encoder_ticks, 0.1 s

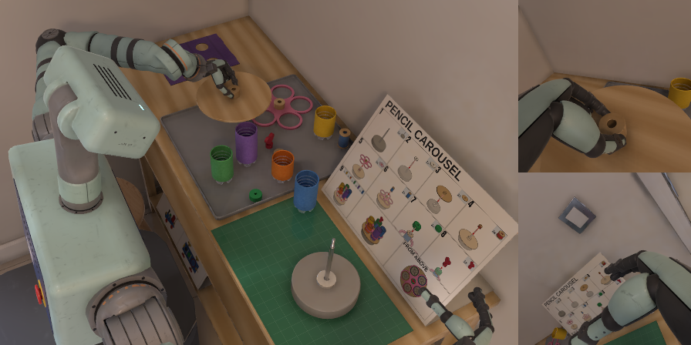R joints 10 79 28 96 -75 66 -131, 495 -402 367, 24 97 -7, 90 -25 -37, 81, tips 13 -10 103, 18 89 104, 3 90 105. L joints 16 88 -2 131 72 -83 135, 485 353 188, 40 -36 -84, -67 -74 0, 15, tips 14 -19 104, 14 -57 105, 5 -38 53. Torso joints 209. Base. Camera 49 -641 1116, 30 58 -75, 89 -45 1
2161,2947,2366,3146,1199,2802,556,81,13,-10,103,18,89,104,3,90,105,2231,3048,2026,3539,2872,1103,3584,15,14,-19,104,14,-57,105,5,-38,53,209,0,0,2048

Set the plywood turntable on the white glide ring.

2160,2946,2369,3146,1199,2803,555,81,13,-10,103,18,89,104,3,90,105,2403,2982,1888,3544,2883,1051,3574,1,16,-39,98,16,-38,99,5,-38,53,209,0,0,2048
